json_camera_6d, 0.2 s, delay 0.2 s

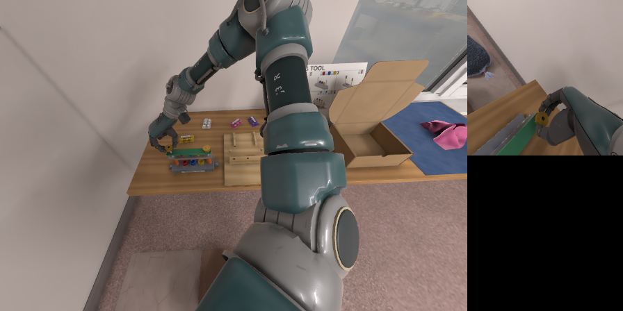R -251 -34 599, 0 63 78, -92 31 -25, 22, tips 15 27 124, 25 63 126, 7 64 125, -11 43 56, -22 42 51. Base. Head -54 50. Camera 570, -2 -63 -77
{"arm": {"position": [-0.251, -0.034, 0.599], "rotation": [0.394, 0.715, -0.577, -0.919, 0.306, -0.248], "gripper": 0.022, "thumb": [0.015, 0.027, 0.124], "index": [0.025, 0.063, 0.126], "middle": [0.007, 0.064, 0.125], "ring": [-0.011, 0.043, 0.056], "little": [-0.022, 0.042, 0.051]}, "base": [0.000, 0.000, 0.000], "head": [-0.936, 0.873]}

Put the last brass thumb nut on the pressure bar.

{"arm": {"position": [-0.250, -0.031, 0.602], "rotation": [0.394, 0.715, -0.577, -0.919, 0.307, -0.248], "gripper": 0.007, "thumb": [0.017, 0.043, 0.120], "index": [0.022, 0.054, 0.123], "middle": [0.006, 0.057, 0.122], "ring": [-0.011, 0.043, 0.055], "little": [-0.021, 0.041, 0.052]}, "base": [0.000, 0.000, 0.000], "head": [-0.935, 0.873]}
